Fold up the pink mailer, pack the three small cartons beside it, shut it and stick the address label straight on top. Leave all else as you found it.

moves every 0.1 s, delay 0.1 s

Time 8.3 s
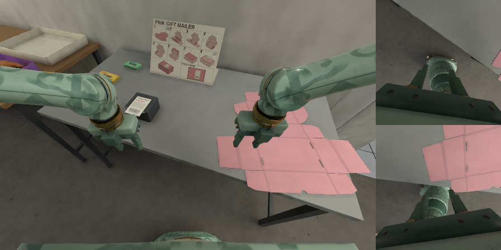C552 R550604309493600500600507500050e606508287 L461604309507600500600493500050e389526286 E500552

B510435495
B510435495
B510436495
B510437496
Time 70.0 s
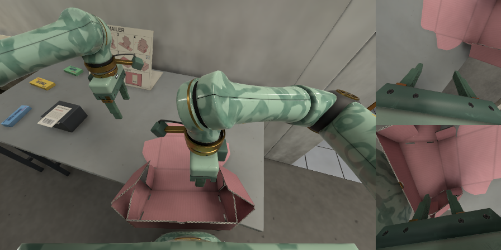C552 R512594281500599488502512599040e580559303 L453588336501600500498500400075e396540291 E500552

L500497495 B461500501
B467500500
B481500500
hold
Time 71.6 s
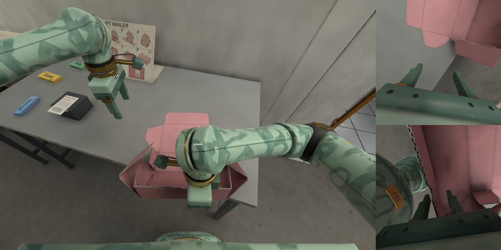C552 R511613274500599488502512599040e579577296 L453587336501600501498501400075e396540291 E500552

R501499500500500500460
R501500499
R500500499
hold
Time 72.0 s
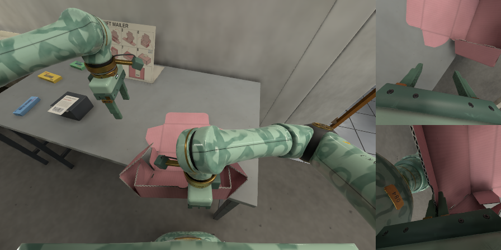C552 R511613274500599488502512599002e580577296 L453587336501600501498501400075e396540291 E500552

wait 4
R500499499
hold
hold
R500499500
hold
hold
R500500503501500500500
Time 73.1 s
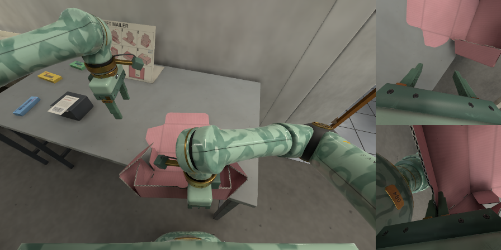C552 R511613274500599488502512599003e579577296 L453587336501600501498501400075e396540291 E500552

R501500509
R502502516501500500500
R503503522502500500500e505504497
R503506527e505507495
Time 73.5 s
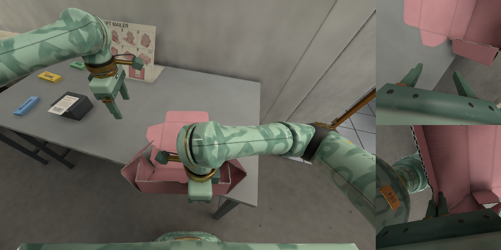C552 R512613278500599489502511599003e581577296 L453587336501600501498501400075e396540291 E500552

R503509530502499500500e505508493
R504512530503499500500e504511492
R505515529503500500500e503514490
R504518526503500500500e501517488
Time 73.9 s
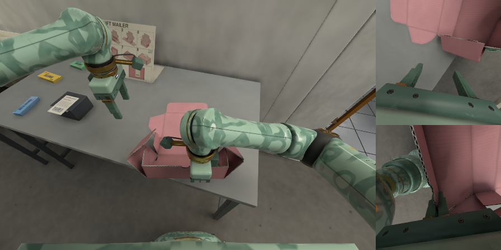C552 R513617291500600492501508600003e583580293 L453587336501600501498501400075e396540291 E500552

R503521521503500500500e499518486
R502523516e498519484
R502522511e497518484
R502522506e497517485
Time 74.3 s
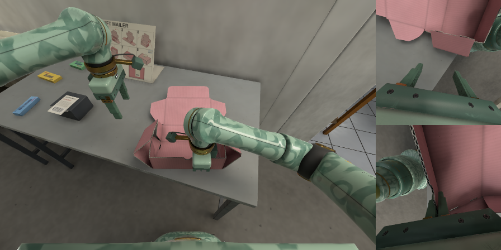C552 R514626301500600495500505600003e583588287 L453587336501600501498501400075e396540291 E500552

R501522502500500500500e497516485
R500519499
R500516498
R500512498
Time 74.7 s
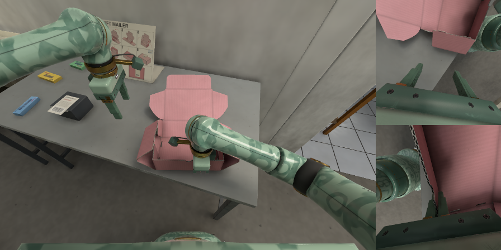C552 R515635302500600496500504600003e581595281 L453587336501600501498501400075e396540291 E500552

R500508499
R500504499
hold
hold
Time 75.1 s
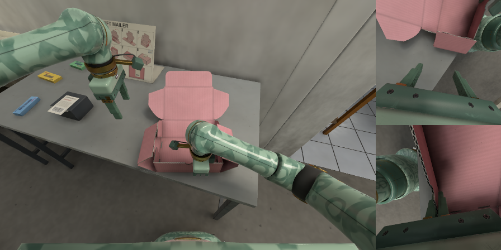C552 R515639302500600496500504600003e581597278 L453587336501600501498501400075e396540291 E500552

L521515507500496500535
L541530514500491500500
L549536516500490501500
L546536514501490501500
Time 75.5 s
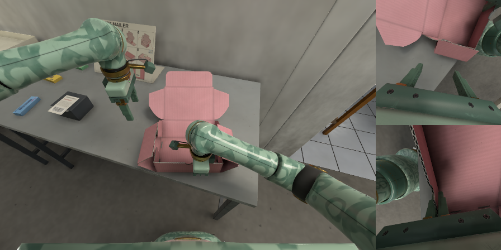C552 R515639302500600496500504600003e581597278 L462594339501600500505500400075e404544296 E500552

L534536508501493500500
L520536502501496500500
R499500499 L509537498
L503536495
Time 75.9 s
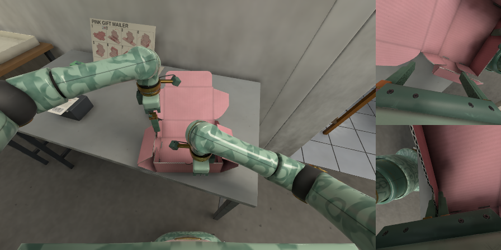C552 R515639302500600496500504600003e581597278 L477610343499600500516500401110e418552302 E500552

L500527495
L500517496
L500508493
L500502489
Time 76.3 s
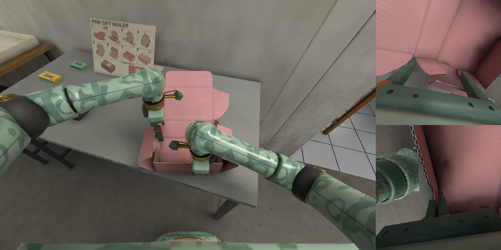C552 R515639302500600496500504600003e581597278 L478622342500600501516501401110e419560300 E500552

L499498488
L500496488
L500497488
L500498487
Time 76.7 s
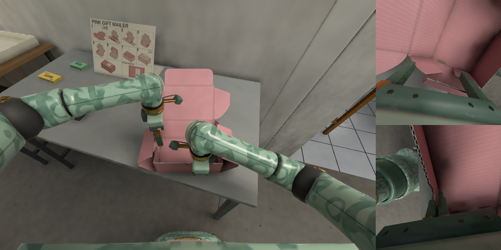C552 R515639302500600496500504600003e581597278 L477622337500600501516501401110e416560299 E500552

L500498487
L499499489
L497500493499506500500
L495501496499512500500
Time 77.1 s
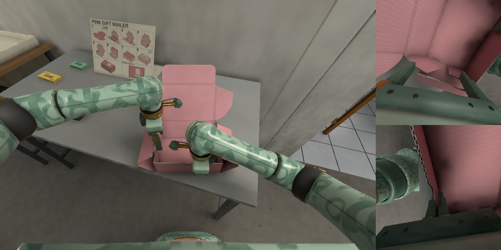C552 R515639302500600496500504600003e581597278 L477621332500600502516502401110e413559298 E500552

L494501498499513500500
L494501499499511500500
L497501499499507500500
L499501499
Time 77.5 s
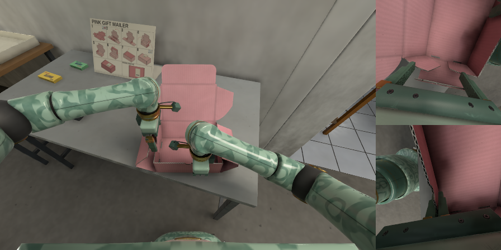C552 R515639302500600496500504600003e581597278 L475621331500600501499501400110e411559297 E500552

hold
hold
hold
L500501497499501500500
L500501495499502500496
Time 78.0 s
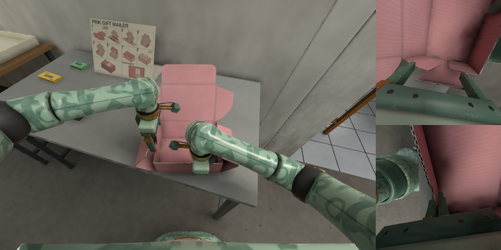C552 R515639302500600496500504600003e581597278 L475621331500600501496501400110e411560297 E500552

L500502493499502500500
L499503493499501500492
L499503493
L500504493499501500492
